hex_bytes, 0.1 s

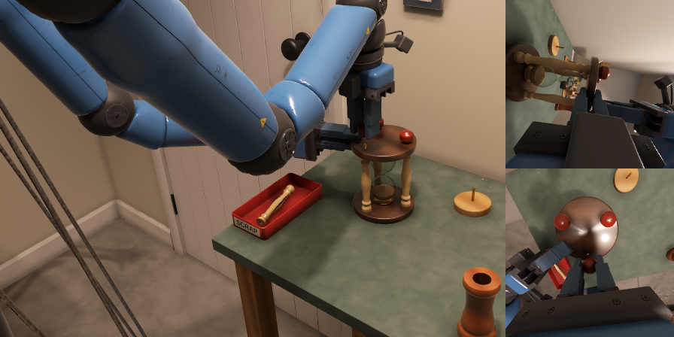R 138 520 948, 0 100 2, 65 1 -76, 24. L 126 572 1001, 90 0 -44, 0 -100 0, 13. Base. Camera 718, -6 52 85, 99 12 0

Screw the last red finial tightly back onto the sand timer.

8127F57FD7FD7EA7DCFEF800800800800800800FEA800800800
